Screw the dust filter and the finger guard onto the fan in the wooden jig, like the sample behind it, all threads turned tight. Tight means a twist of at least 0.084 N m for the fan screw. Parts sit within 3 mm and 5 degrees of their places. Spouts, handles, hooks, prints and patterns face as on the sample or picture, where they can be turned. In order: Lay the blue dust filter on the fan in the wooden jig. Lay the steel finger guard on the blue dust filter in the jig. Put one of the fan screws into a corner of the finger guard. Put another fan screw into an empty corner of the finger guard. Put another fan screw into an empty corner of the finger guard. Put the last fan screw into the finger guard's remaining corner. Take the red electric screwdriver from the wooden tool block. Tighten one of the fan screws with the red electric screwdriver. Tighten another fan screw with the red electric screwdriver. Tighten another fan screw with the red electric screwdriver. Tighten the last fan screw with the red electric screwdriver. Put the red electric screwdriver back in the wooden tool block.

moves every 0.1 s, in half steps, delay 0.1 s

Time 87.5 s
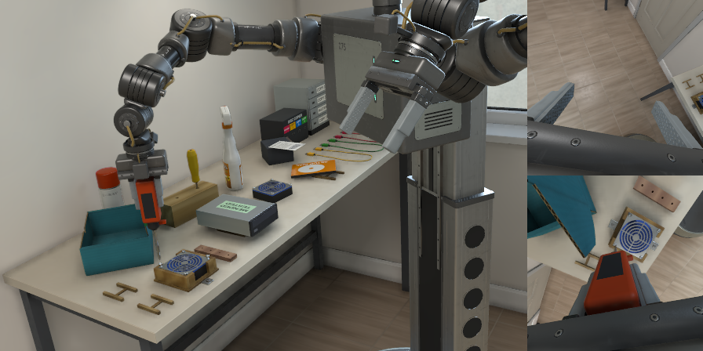C520 R416629571499600502600501508042e447538619 L526562455441576475463502593110e627512458

hold
hold
R500504500
R502510502
R502512502
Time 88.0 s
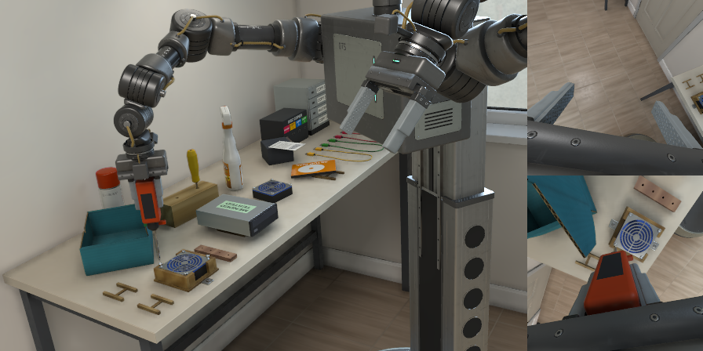C520 R415630571499600502600501508042e447539619 L526562455441576475463502593110e627512458

R502512502
R500510500
R500512500
R500512500
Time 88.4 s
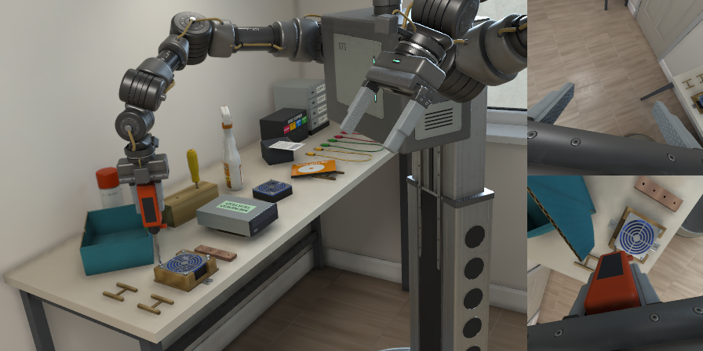C520 R416632571499600502600501508042e447540619 L526562455441576475463502593110e627512458

R500514502
R500516502
hold
R498518502
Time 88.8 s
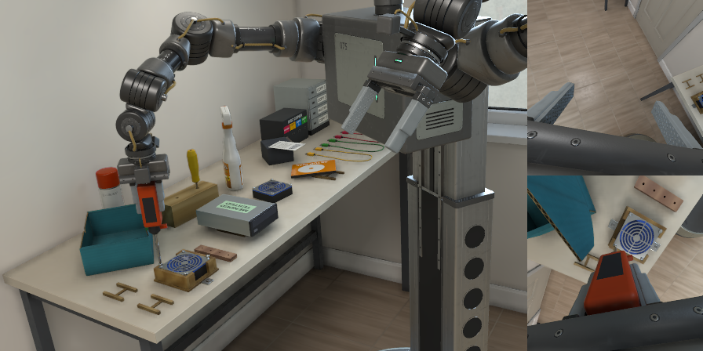C520 R416632571498600502600501508042e447541619 L527562455441576475463502593110e627513458

hold
hold
R500518502
hold
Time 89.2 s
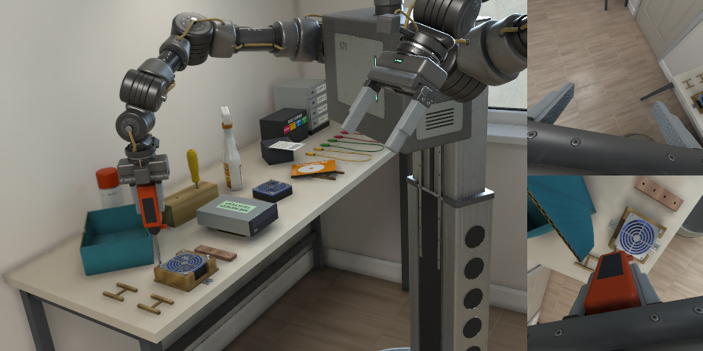C520 R416632571498600502600501508042e447541619 L527562455441576475463502593110e627513458

hold
R498518502
hold
hold
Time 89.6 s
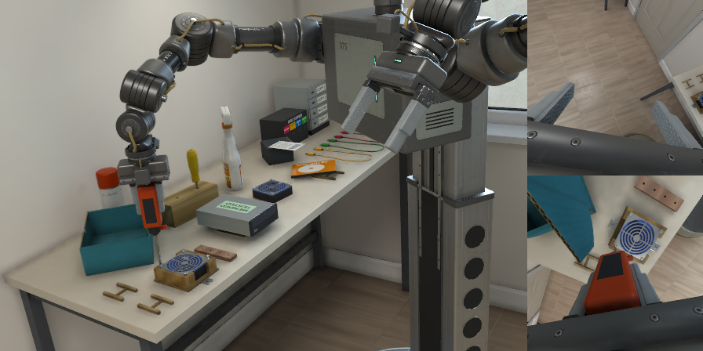C520 R416632571499600502600501508042e447541619 L527562455441576475463502593110e627513458

hold
hold
hold
hold
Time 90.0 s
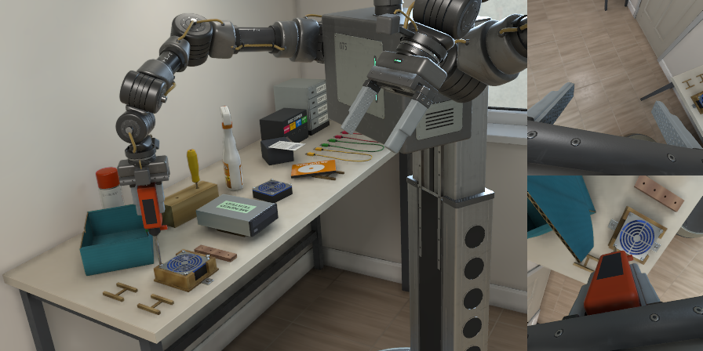C520 R416633571499600502600501508042e447541619 L526562455441576475463502593110e627513458

hold
hold
hold
hold
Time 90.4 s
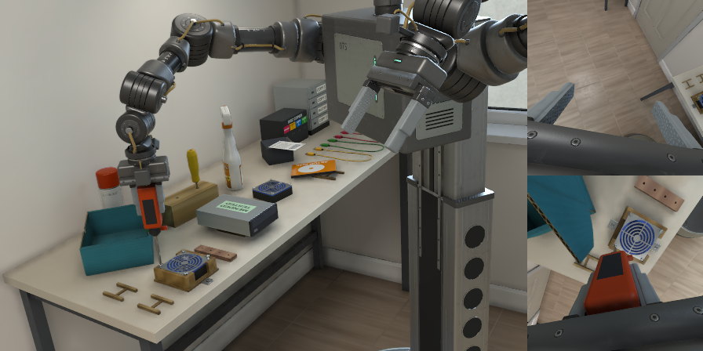C520 R416633571499600502600501508042e447541619 L526562455441576475463502593110e627513458

hold
hold
hold
hold
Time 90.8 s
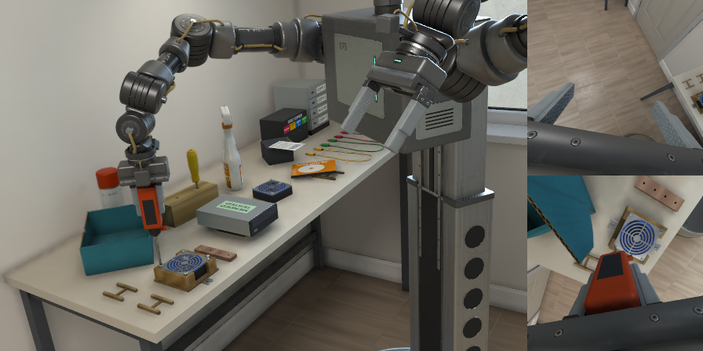C520 R416633571499600502600501508042e447542619 L526562455441576475463502593110e627513458

hold
hold
hold
hold
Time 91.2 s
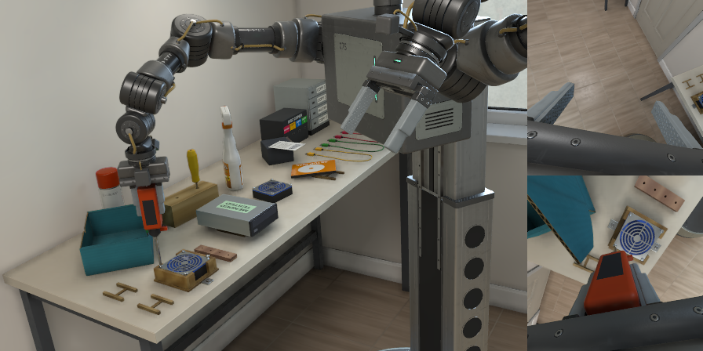C520 R416633571499600502600501508042e447542619 L526562455441576475463502593110e627513458

hold
hold
hold
R500508502500502500500
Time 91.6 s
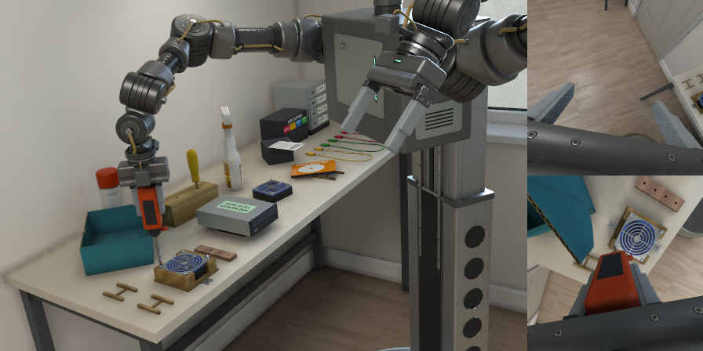C520 R416633571499600502600501509042e447542619 L526562455441576475463502593110e627512458

hold
hold
hold
hold
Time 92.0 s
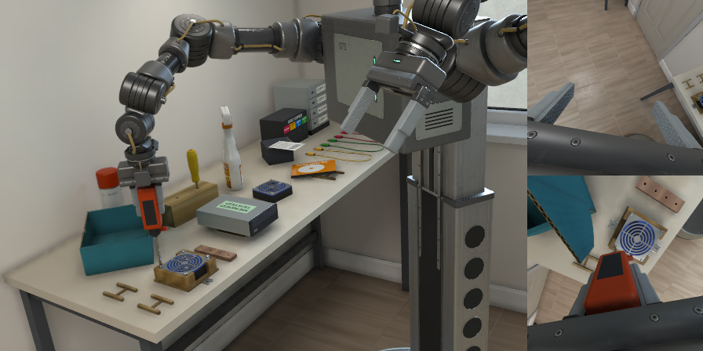C520 R416633571499600502600501509042e447542619 L526562455441576475463502593110e627513458

hold
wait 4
R500504500
R500498500
R500498500500498500500
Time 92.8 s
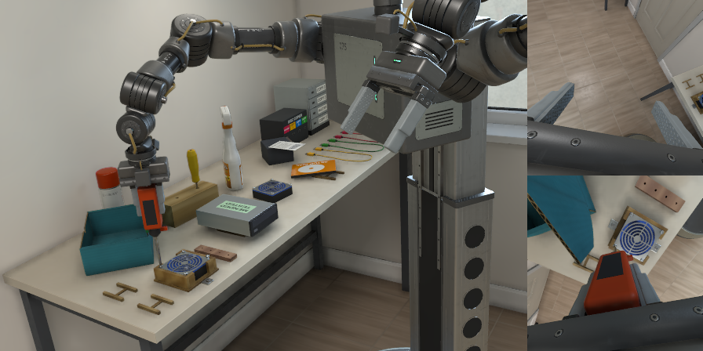C520 R416633571499600502600501509042e447542619 L526562455441576475463502593110e627513458

R500498502500494500500
R500498502500486500500
R500494502500482500500
R502482502502486500500e506478498
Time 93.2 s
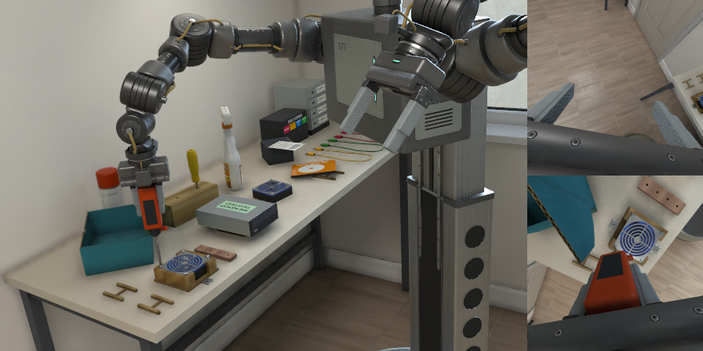C520 R416633571499600502599501516042e446541619 L526562455441576475463502593110e627512458

R510468501
R536466506500502498500
R565472512498506498500
R588484520498510498500
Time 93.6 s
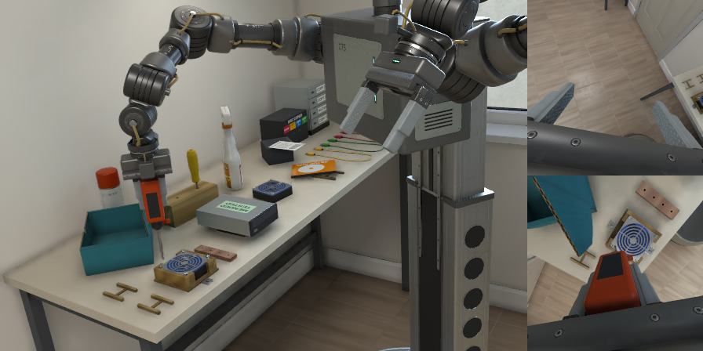C520 R421628572499600502599501517042e446536623 L526562454441576475463502593110e627513458

R596490522498512498500
R592498520498512498500e493490541
R581502517498510498500e494494530
R563508512498508498500e495502518
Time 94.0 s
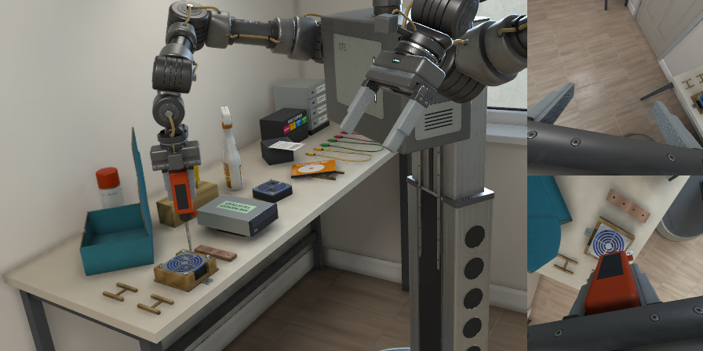C520 R438627575499600500600501510042e445534631 L526562455441576475463502593110e627513458

R543510507e497508508
R522510505
hold
hold
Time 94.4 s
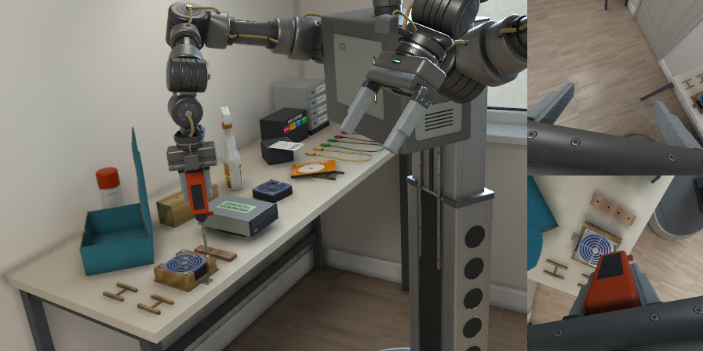C520 R444629576500600500600500508042e444535633 L526562455441576475463502593110e627513458

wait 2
R500502498
R500508498
R500512498
R500512500
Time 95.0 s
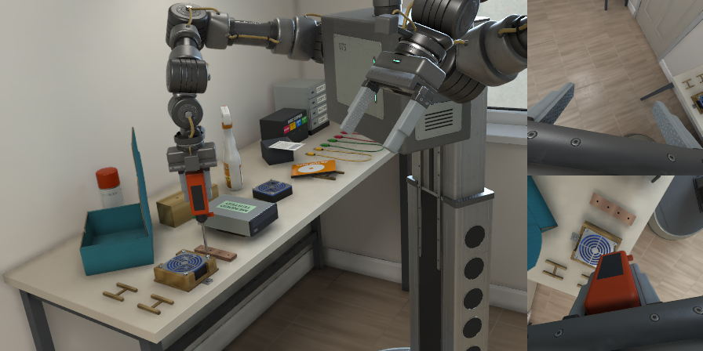C520 R444630576500600500600500508042e444536632 L526562455441576475463502593110e627513458

R500512500
R500512502
R500512502
R500516502
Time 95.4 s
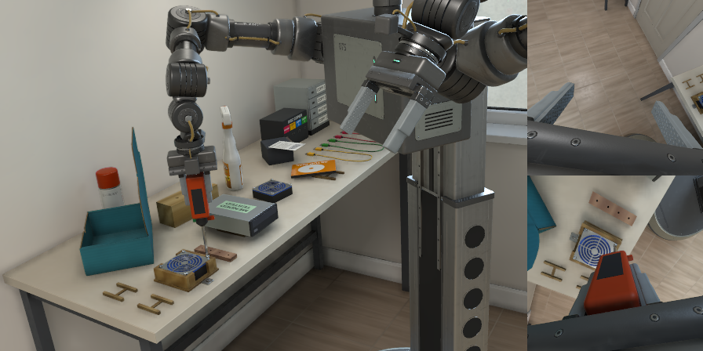C520 R444632576500600500600500508042e444537632 L526562455441576475463502593110e627513458

R500516500
hold
R498518500
hold
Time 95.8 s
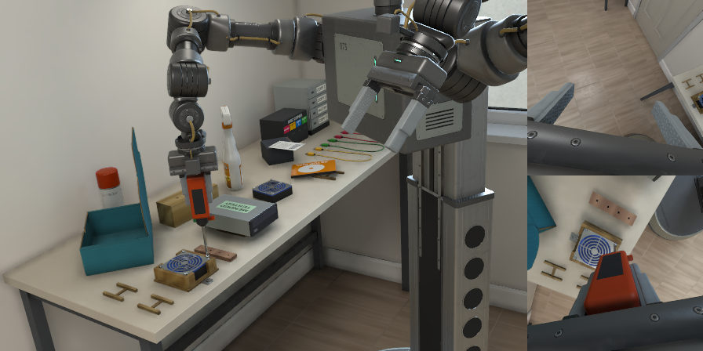C520 R444632576500600500600500508042e444537632 L526562455441576475463502593110e627513458

R500518502
R500518502
hold
hold
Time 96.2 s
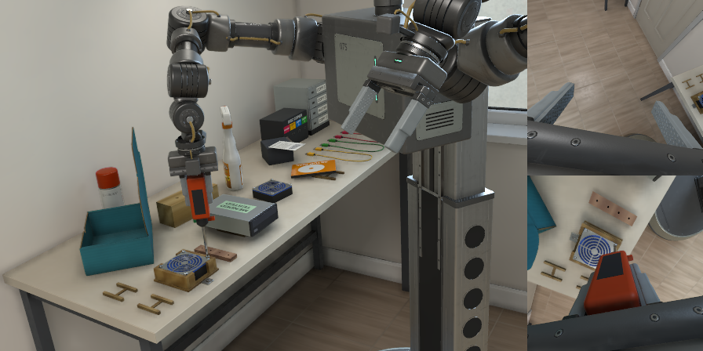C520 R444632576500600500600500508042e444537632 L527562455441576475463502593110e627513458

R498518502
hold
hold
hold
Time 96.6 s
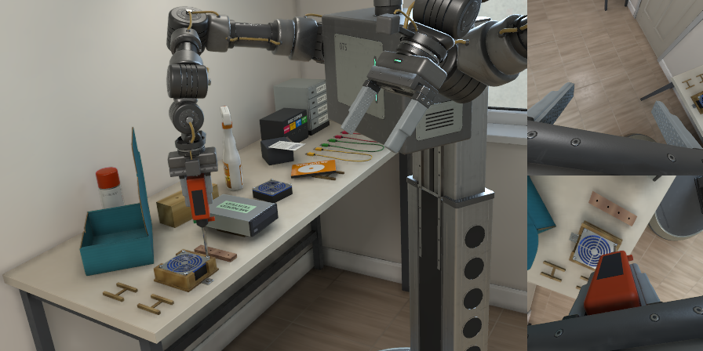C520 R444632576500600500600500508042e444538632 L527562455441576475463502593110e627513458

hold
hold
R500514500
hold
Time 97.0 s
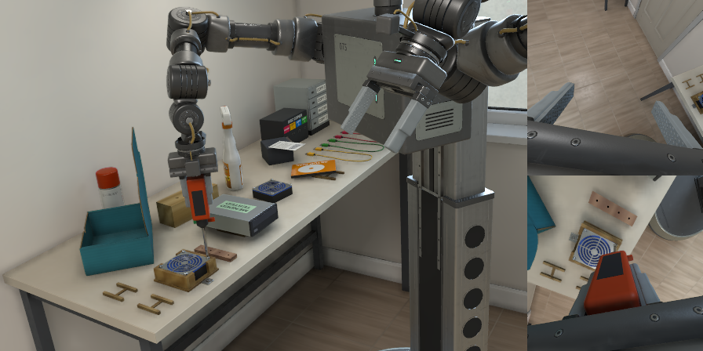C520 R444633576500600500600500508042e444538632 L526562455441576475463502593110e627513458

hold
hold
hold
hold
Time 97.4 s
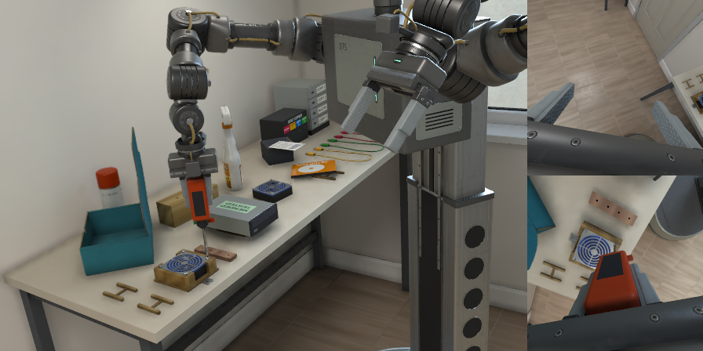C520 R444633576500600500600500508042e444538632 L526562455441576475463502593110e627513458

hold
R500510500500502500500
hold
hold
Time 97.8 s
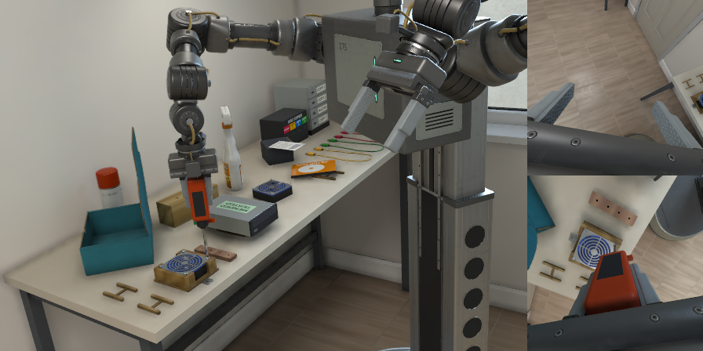C520 R444633576500600500600500508042e444538631 L526562455441576475463502593110e627513458

hold
hold
hold
hold
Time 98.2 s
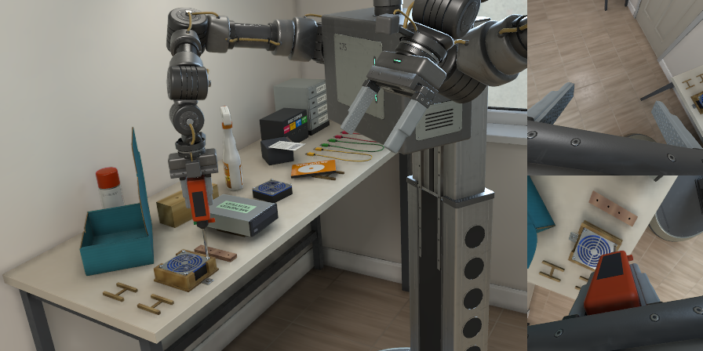C520 R444633576500600500600500510042e444538631 L526562455441576475463502593110e627513458

hold
R498504502
R498500502
R498498502500500498500
R500498502500494500500
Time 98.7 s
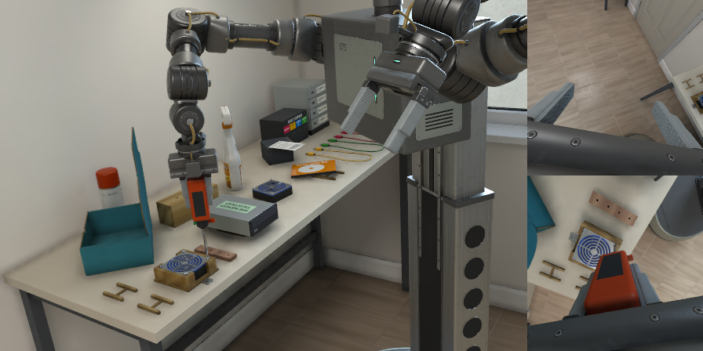C520 R444633576500600500600500510042e444538632 L526562455441576475463502593110e627513458

R500498502500486500500
R500494500500482500500
R500478500500486500500
R500462502
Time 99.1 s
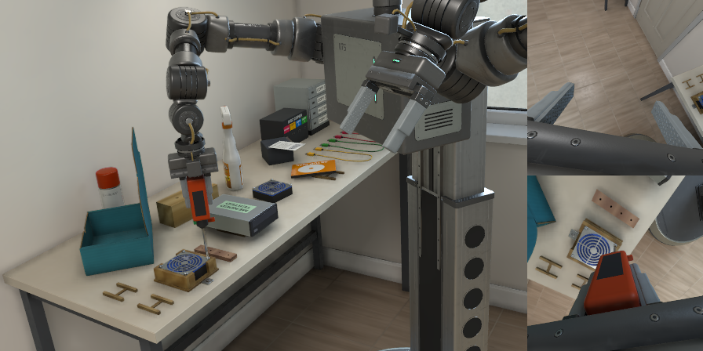C520 R444632576500600500598500518042e444537632 L526562455441576475463502593110e627513458

R495456518500504500500
R487460543500514500500e501470542
R475470574500524500500e497474572
R466476598500532500500e496482594
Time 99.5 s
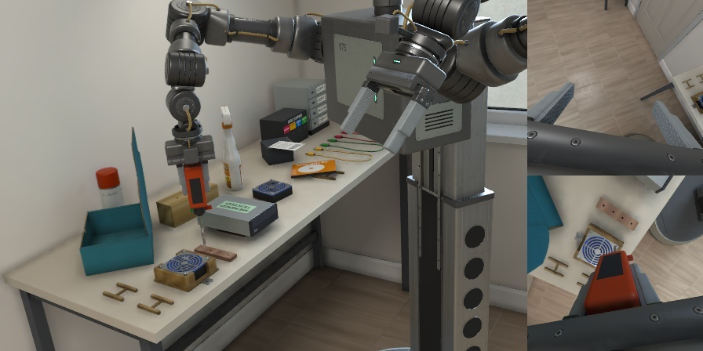C520 R442625583500600500599500511042e444531640 L526562454441576475463502593110e627513458

R461482613500534500500e497492608
R460486617500536500500e503496612
R461488615500534500500e509498608
R462488617502536500500e513502605
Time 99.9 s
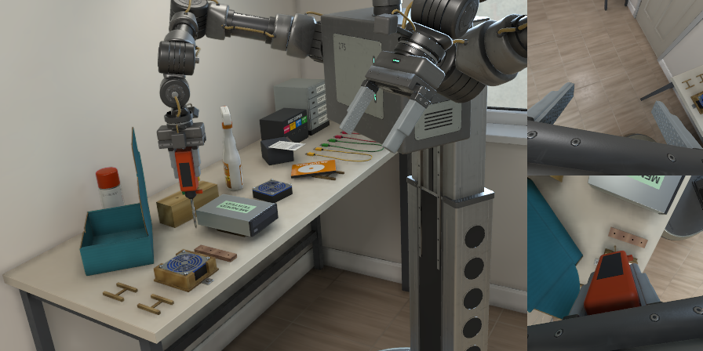C520 R434622605500600499599500488042e444530661 L526562455441576475463502593110e627513458

R461488615502536500500e519500603
R460488617500536500500e525500599
R460490617500536500500e528502596
R460488617500534500500e530504588
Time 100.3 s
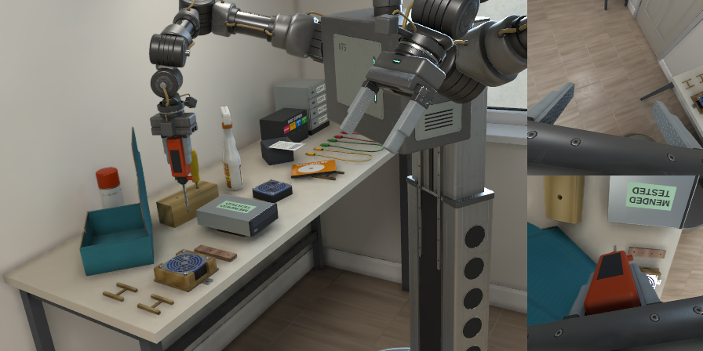C520 R426620627500600499594500465042e448531680 L526562455441576475463502593110e627513458

R460490617500534500500e531506582
R460492617502534500500e533508576
R463498611502534500500e530512566
R465502603502532500500e526516554
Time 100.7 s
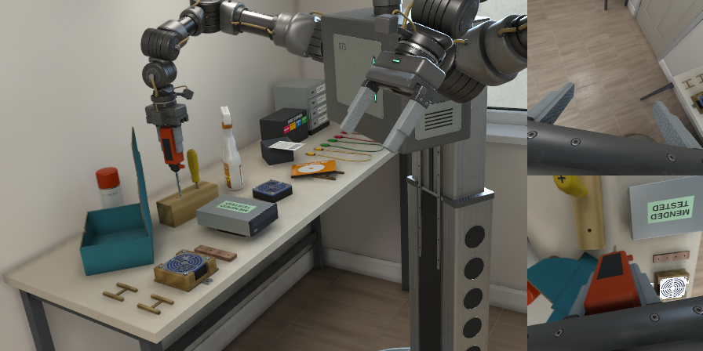C520 R419619649500600500583499445042e454533695 L526562455441576475463502593110e627513458

R473508580500526502500e519514539
R482512555500518502500e512514525
R490508529e505506510
R497502510500504500500
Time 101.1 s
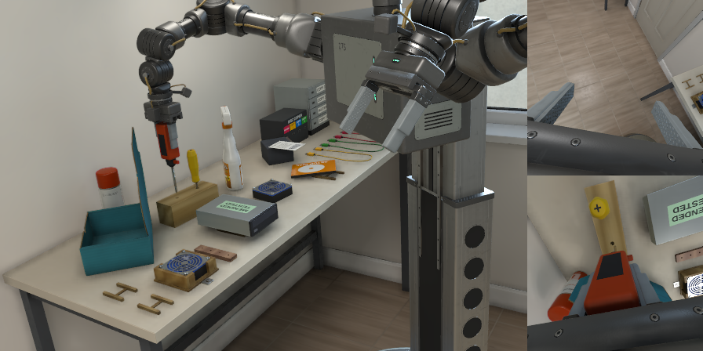C520 R415621661500600500575500434042e457535701 L526562455441576475463502593110e627513458

hold
hold
hold
hold
R500510500
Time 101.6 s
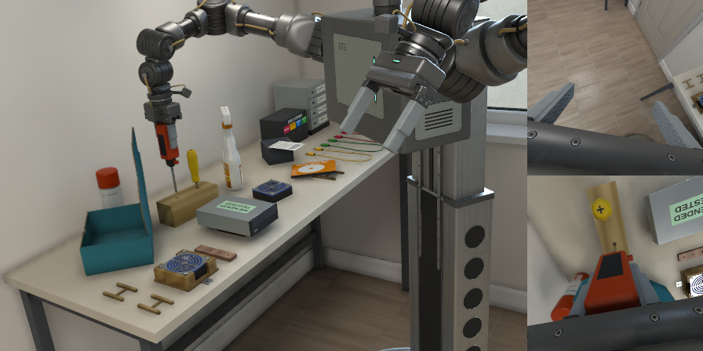C520 R415621661500600499575500434042e457535701 L526562455441576475463502593110e627513458

R500522502500498500500
R500530502
R500530502
R500538500
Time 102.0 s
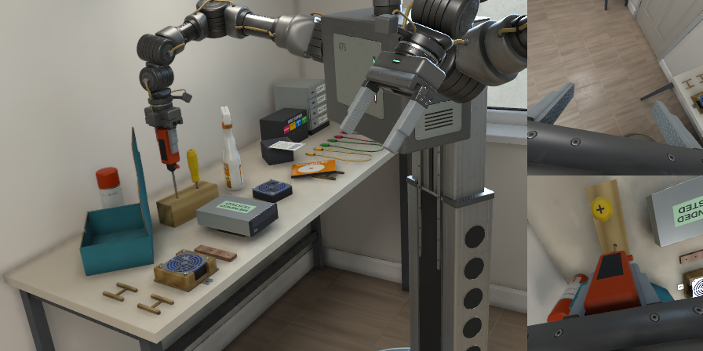C520 R415626661500600499576500435042e457538701 L526562455441576475463502593110e627513458

R500548500
R500558500
R500560500
R500548500
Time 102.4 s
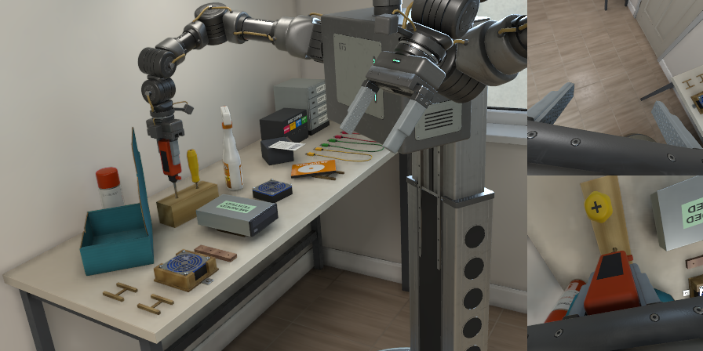C520 R414637661500600500576500435042e455543700 L526562455441576475463502593110e627513458

R502532500
R502514500
R502504500
hold
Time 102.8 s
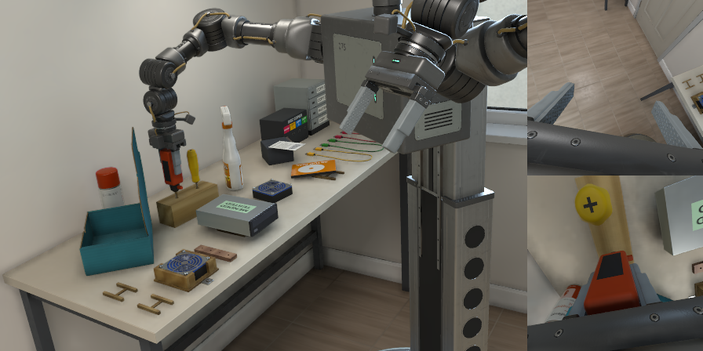C520 R415641661500600499576500435042e454546700 L526562455441576475463502593110e627513458

hold
hold
R500500500500500500522
hold
hold
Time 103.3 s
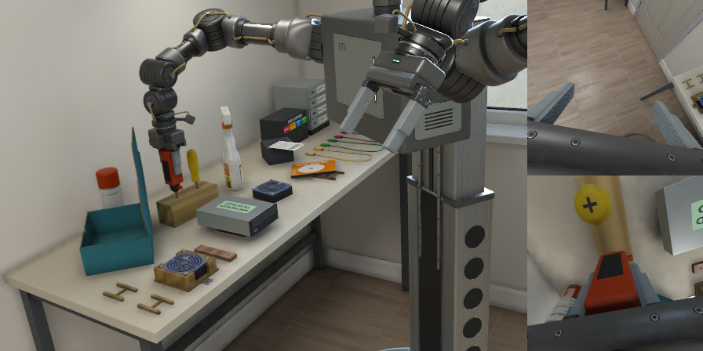C520 R415641661500600499576500435056e454546700 L526562455441576475463502593110e627513458

hold
hold
hold
R500490500
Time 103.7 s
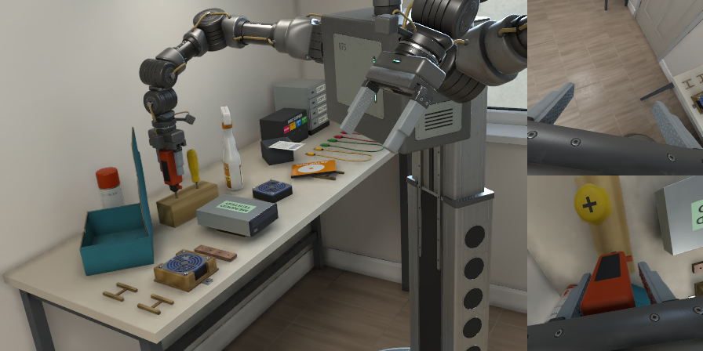C520 R414641661500600499576500435064e454546700 L526562455441576475463502593110e627513458

R500470500e504480502
R500440500e508464503
R500412500e512450505
R504394500
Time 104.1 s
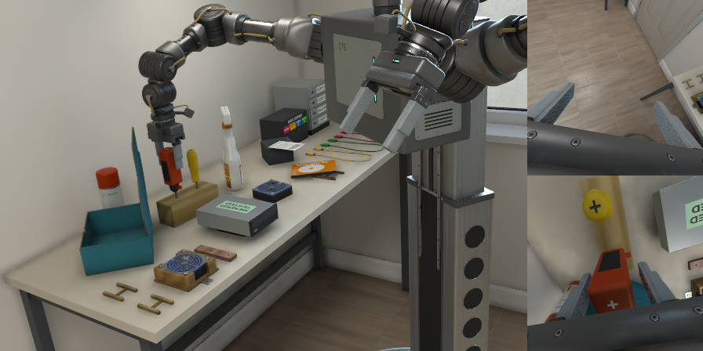C520 R414632661500600499576500435064e456540701 L526562455441576475463502593110e627513458

R508386499500500502500
R526398496503500508500e531440518
R556426494503500516500e543454537
R572458493503500520500e545472547
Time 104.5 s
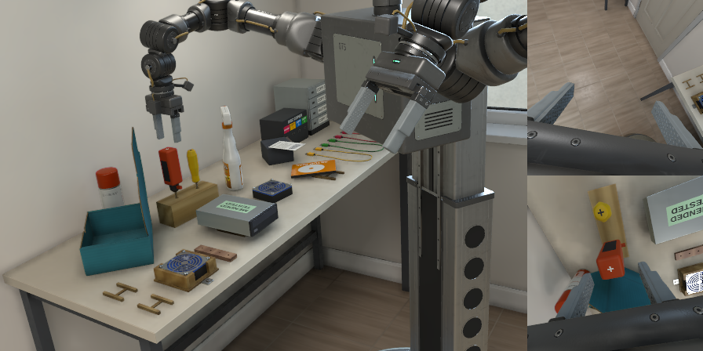C520 R419613660494600500576505435064e462530705 L526563455441576475463502593110e627513458

R566478496501500516500
R542490497501500510500
R518498499500500504500
hold
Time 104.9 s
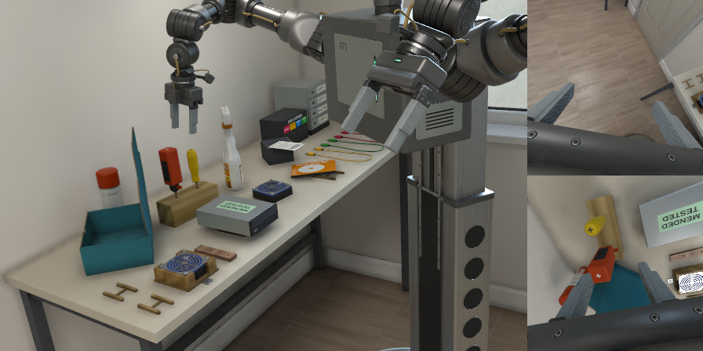C520 R429610660486599501575511435064e467529710 L526562455441576474463502593110e627513458

hold
hold
hold
hold
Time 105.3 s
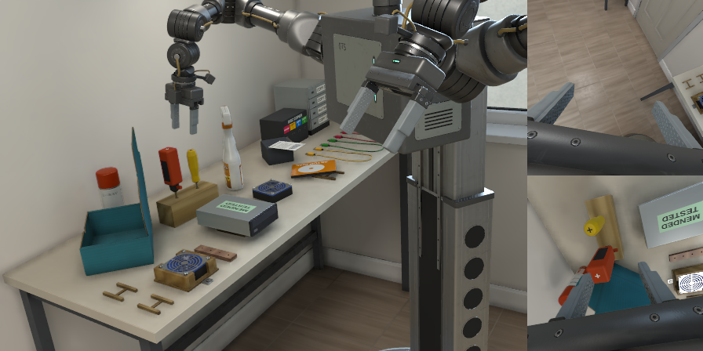C520 R428610660486599501575511435064e467529710 L526562455441576475463502593110e627513458

hold
hold
hold
hold
hold
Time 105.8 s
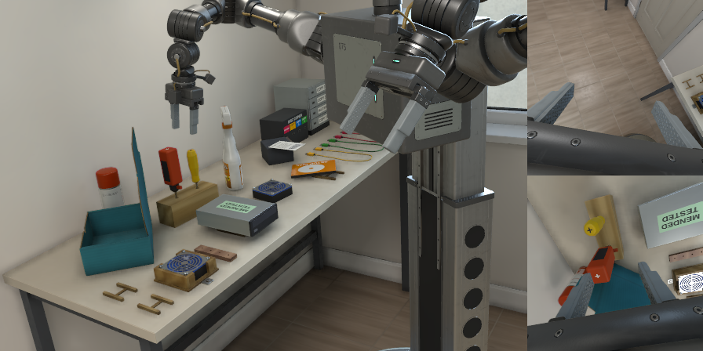C520 R428610660486599501575511435064e467529710 L526562455441576475463502593110e627513458

hold
hold
hold
hold
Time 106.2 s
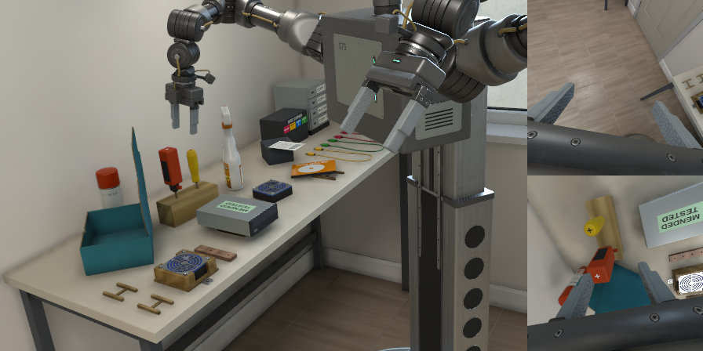C520 R428610660486599501575511435064e466529710 L526562455441576475463502593110e627513458

hold
hold
hold
hold
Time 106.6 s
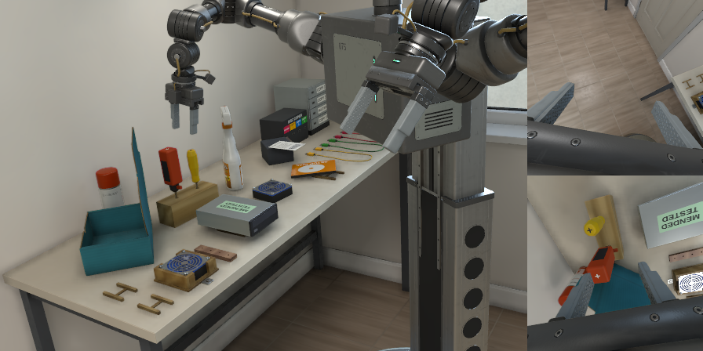C520 R428610660486599501575511435064e466529710 L526562455441576475463502593110e627513458

done
